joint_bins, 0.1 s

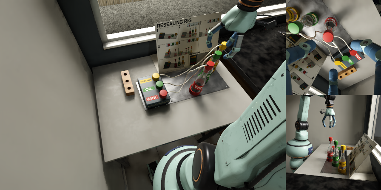R joints 33 5 100 3 70 -143, 360 -229 340, 0 0 -100, -33 95 0, 70, tips 0 -43 146, 37 21 146, -37 21 147. Torso joints 311. Base. Head -17 59. Camera 34 191 698, 49 -15 -86, -29 -96 0

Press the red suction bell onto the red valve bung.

done
